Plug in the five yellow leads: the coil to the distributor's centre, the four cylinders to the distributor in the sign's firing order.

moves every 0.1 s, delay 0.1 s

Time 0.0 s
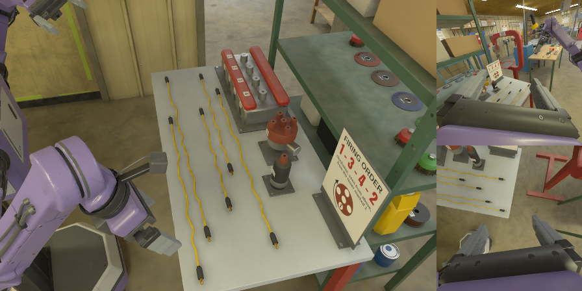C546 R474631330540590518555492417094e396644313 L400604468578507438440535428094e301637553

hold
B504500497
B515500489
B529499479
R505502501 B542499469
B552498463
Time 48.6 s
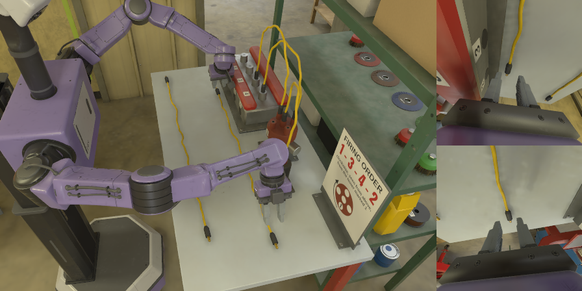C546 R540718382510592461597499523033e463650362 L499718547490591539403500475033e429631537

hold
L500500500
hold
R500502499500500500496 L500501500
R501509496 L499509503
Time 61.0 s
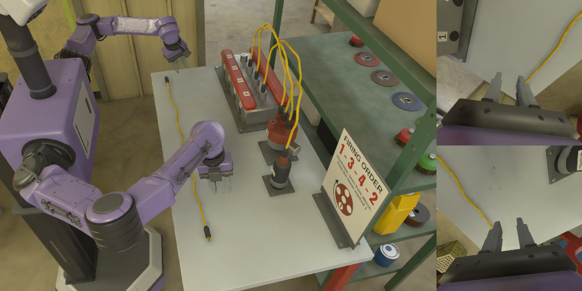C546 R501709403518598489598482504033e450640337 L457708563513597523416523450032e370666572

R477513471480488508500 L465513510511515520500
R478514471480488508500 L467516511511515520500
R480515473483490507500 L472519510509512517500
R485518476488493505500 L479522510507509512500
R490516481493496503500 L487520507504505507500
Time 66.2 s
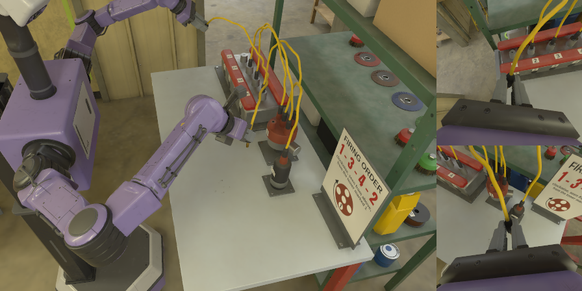C546 R521668423556572541574479436015e444640330 L487670578571568519498529404015e370663572

R525519568519511492500 L554536503491484481500
R525520570519511492500 L554536502491485481500
R525520568519511492500 L553536503491485480500
R527519564519511491500 L552533503491486480500
R531518554519511491500 L551530505491486481500
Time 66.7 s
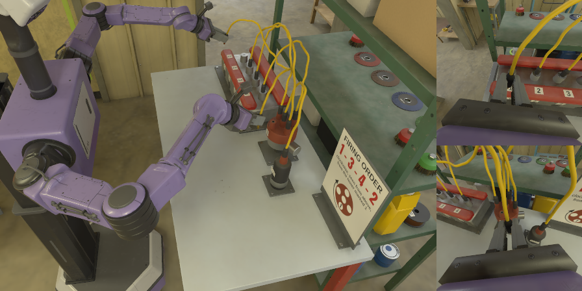C546 R531675448569555547561490422015e456644345 L508683580581551529525514404015e379655571

R534517544517510492500 L549525506492488483500
R533519532512508494500 L543523507494492488500
R529519523 L535521508
R520515513503502498500 L522516506499498497500
L511509504
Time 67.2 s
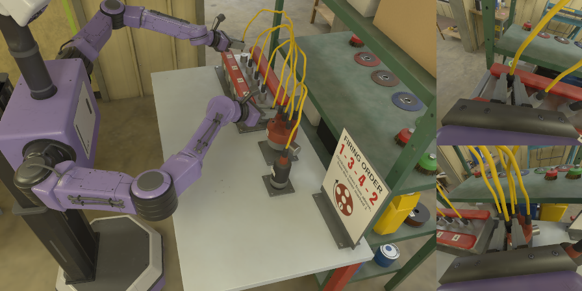C546 R544682464578541547552500414015e464653361 L526692584585540535539500408015e396650568

hold
hold
L500500500
hold
hold
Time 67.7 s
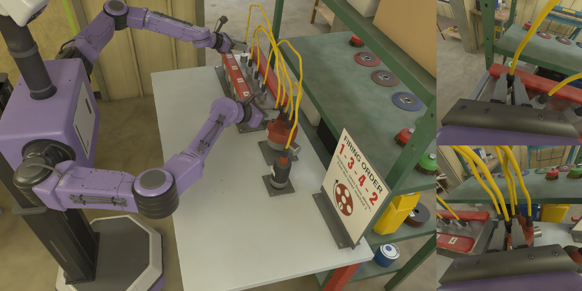C546 R545683465579540547552500414015e464655364 L527693584585539536539500408015e400651567

R500502500 L500502501
R500504500 L499505501
R500507500 L499507501
R500509500 L500509501
R500510500 L500510501
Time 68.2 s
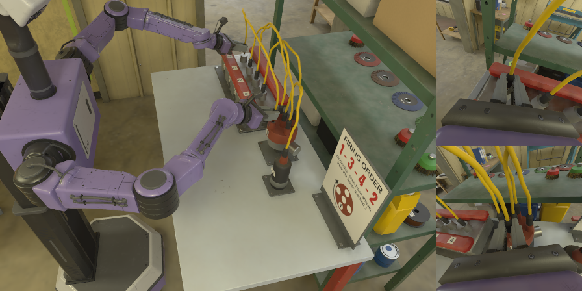C546 R545685465579540547552500414015e464656364 L527695585585539536539500408015e400651567

R500510500 L500511500
R500510500 L500509500
hold
hold
R501506501499500502500
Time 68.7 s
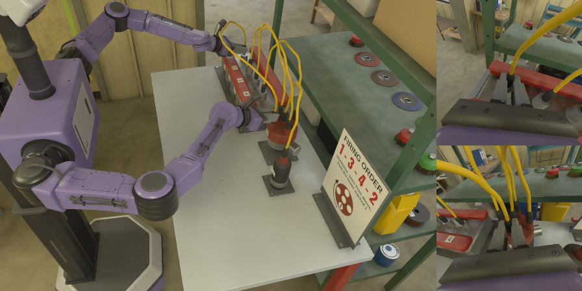C546 R545686464579538548552500414015e465657364 L527697585585538536539500408015e401652567

hold
hold
hold
hold
R501512501 L501511501499500502500
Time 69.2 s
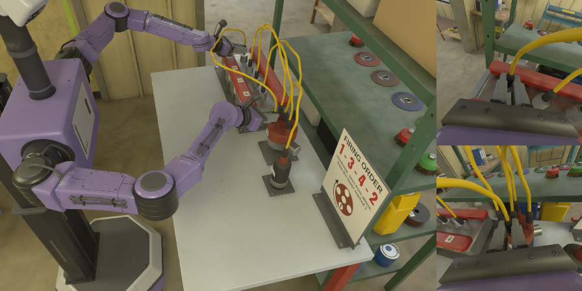C546 R545686464579539547552500414015e465657364 L527697585585538536539500408015e401653567

R502517501499500503500 L501517501499500503500
R502521501499500504500 L502520501498500504500
R503520502499500505500 L502521502
R503522502498500505500e501507504 L503522502498500505500
R503524502497500506500e501506504 L503524502
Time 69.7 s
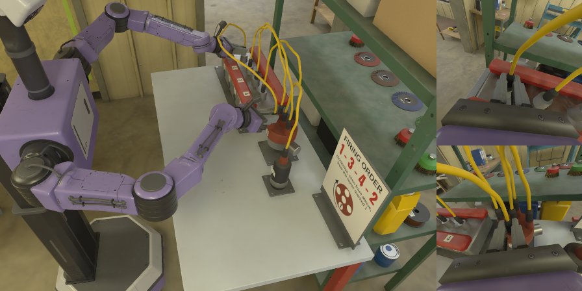C546 R545688464579539548552500414015e465658364 L527699585585538536539499408015e402653566

R504524502 L503524502497500506500
R504524502 L503524502
R504524503 L503524502
hold
hold
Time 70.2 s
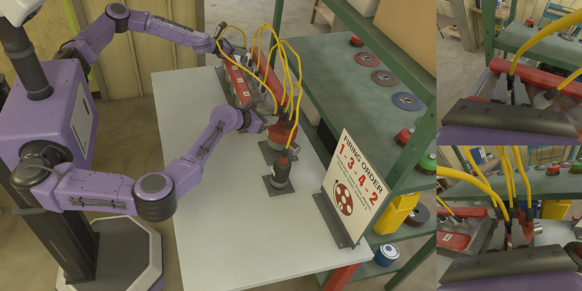C546 R545689464579539548552500414015e465660365 L527700585585539536539499408015e402653566

L503520502
hold
hold
R503514502498500504500 L502514502499500503500
R502508501499500502500 L501508501500500502500
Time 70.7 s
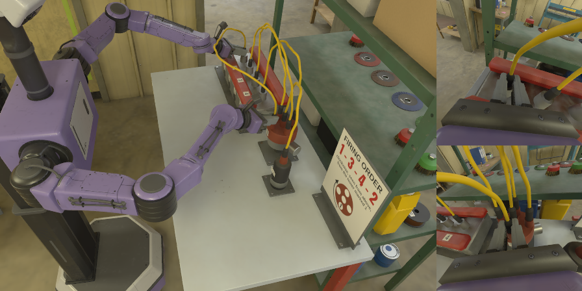C546 R545689464579539548552500414015e465660365 L527700585585539536539499408015e403653566

R501502501499500501500 L501502500501500500500
R500498501500500499500 L500498500
R500497501 L500497500501500499500
hold
hold
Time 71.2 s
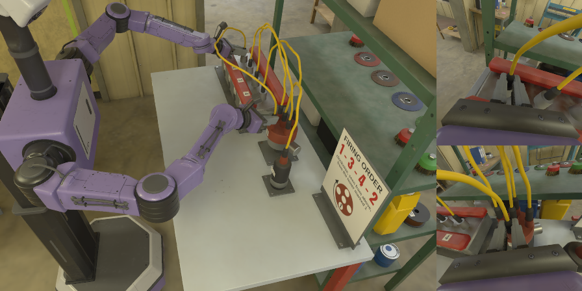C546 R545689464579540547552500414015e465659364 L527700585585539536539500408015e401653567

hold
hold
R500496500501500499512 L500497500501500499512
hold
hold
R500501500500500500500
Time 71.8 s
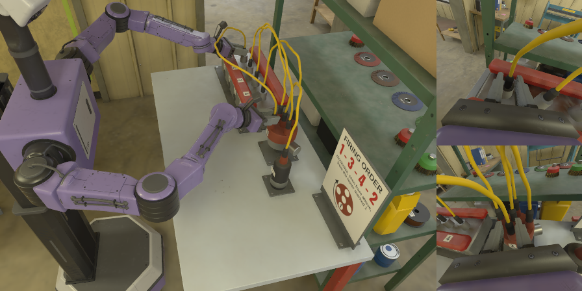C546 R545688464579539548552500414027e465659364 L527699585585538536539500408027e400653567

R499501499 L498501499
R491499494 L490499496
R480495488 L479495491
R467490481 L465490486
R458486475500500500510 L454486481500500500510
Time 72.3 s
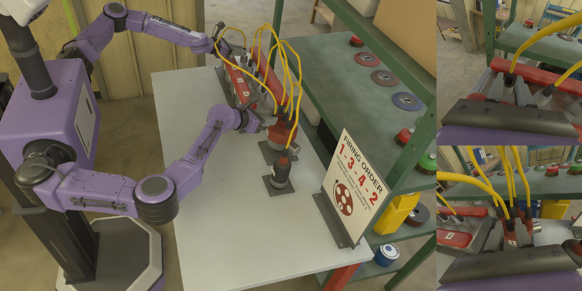C546 R542688463579539547552500414027e464658361 L524698583585538536539500408027e398653568

R452483472 L449483478
R450481471500500500509 L447482477499500500509
R450479471 L447480477
R451479471500500500504 L448479477500500500504
R457481475 L455481480
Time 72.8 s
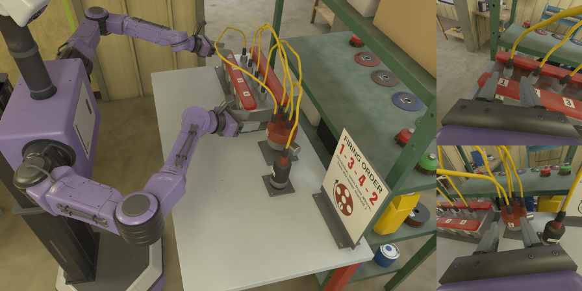C546 R524681452579539548552500414050e459654346 L504692575585538536539500408049e378659572

R465485480 L464484484
R478491487 L477490490
hold
hold
R499499500
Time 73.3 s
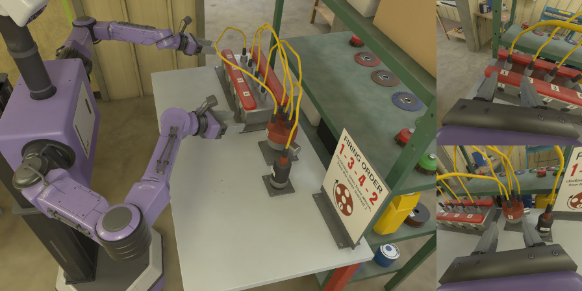C546 R513676445579539548552500414050e453650337 L493687570585538537539500408049e365668571

hold
hold
hold
hold
hold
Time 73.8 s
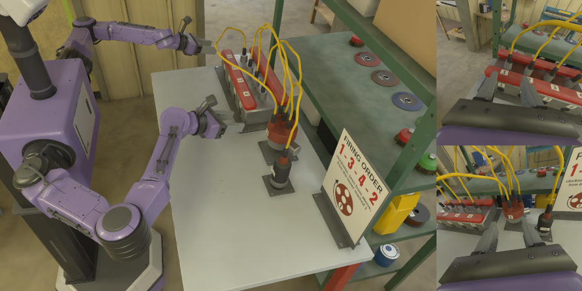C546 R513676445579539548552500414050e453650337 L493687570585538537539500408049e365669571

hold
hold
hold
hold
hold
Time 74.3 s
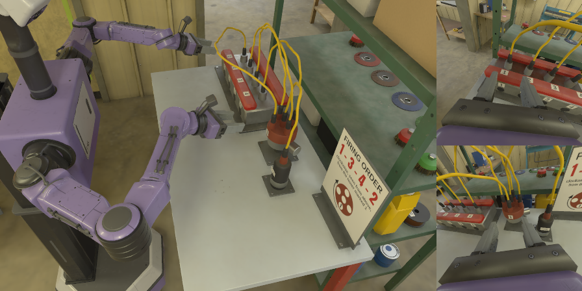C546 R513676445579539548552500414050e453650337 L493687570585538537539500408049e365669571

done
